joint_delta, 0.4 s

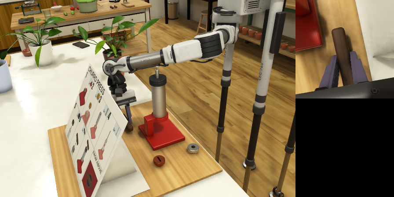R joints -54 101 104 84 96 90 54, 797 223 36, -4 37 -93, 99 12 0, 21. Torso joints 676. Base. Camera 912 1082 648, -21 -83 -51, -96 28 -7

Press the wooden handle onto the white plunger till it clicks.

R497517486501486514507479
